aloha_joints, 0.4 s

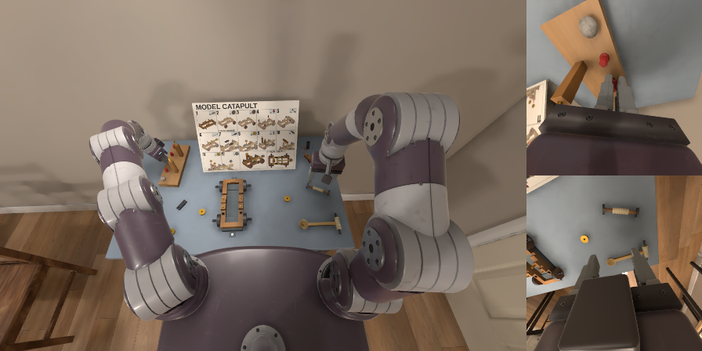R joints 2 6 45 94 0 35 4, 403 -200 172, -1 0 -100, -11 -99 0, 60. L joints 30 72 6 52 15 46 -72, 572 433 53, 17 -11 -98, 53 85 -1, 11. Torso joints 746. Base. Head 0 57. Camera 13 2 808, 54 0 -84, 0 -100 0
[0.518, 1.250, 0.101, 0.915, 0.262, 0.796, -1.258, 0.11, 0.038, 0.101, 0.793, 1.643, 0.007, 0.617, 0.064, 0.64, 0.746, 0.000, 0.000, 0.000, 0.000, 1.001]

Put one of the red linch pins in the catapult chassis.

[0.532, 1.053, 0.146, 1.080, 0.259, 0.794, -1.333, 0.00, 0.038, 0.100, 0.793, 1.645, 0.007, 0.616, 0.064, 0.64, 0.746, 0.000, 0.000, 0.000, 0.001, 1.001]
